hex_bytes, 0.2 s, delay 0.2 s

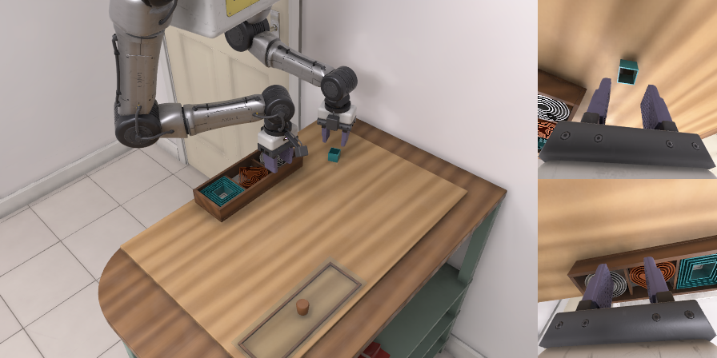R -2 819 995, -1 100 -2, -72 -2 -70, 44. L 160 838 1119, 0 100 0, 92 0 -39, 43. Base. Camera 928, -2 66 75, 100 3 0

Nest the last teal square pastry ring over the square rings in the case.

80080080080080080088180F7FD88B8008008008A9800800800
